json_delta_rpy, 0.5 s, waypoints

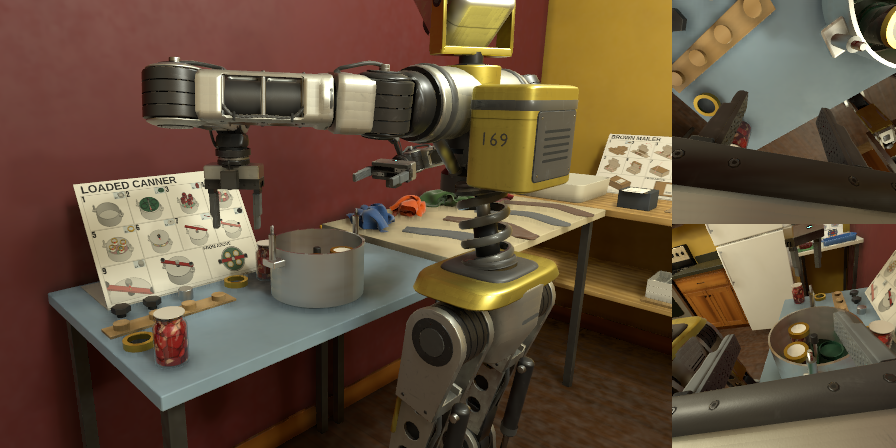R 394 -148 260, -17 98 -12, 98 18 0, 100. L 404 259 213, 0 -1 -100, -74 -67 1, 74. Base. Camera -482 821 469, 70 -67 -24, -69 -73 0

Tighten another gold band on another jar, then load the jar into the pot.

{"right": {"position": {"x": 0.1, "y": 0.0, "z": 0.0}}, "left": {"position": {"x": 16.2, "y": 118.1, "z": -62.2}, "rotation": {"roll": 0.3, "pitch": 0.3, "yaw": 34.4}}}
